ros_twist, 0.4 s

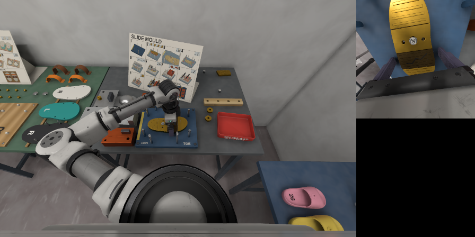R 634 36 16, 0 0 -100, 100 6 0, 110. Base. Head 0 54. Camera 243 0 608, 58 0 -81, 0 -100 0

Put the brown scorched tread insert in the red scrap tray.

twist: {linear: {x: 0.000, y: 0.000, z: 0.000}, angular: {x: 0.00, y: 0.00, z: 0.00}}
gripper: {position: 0.070}
cmd_vel: {linear: {x: 0.000, y: 0.000}, angular: {z: 0.000}}
head: {pan: 0.00, tilt: 0.00}
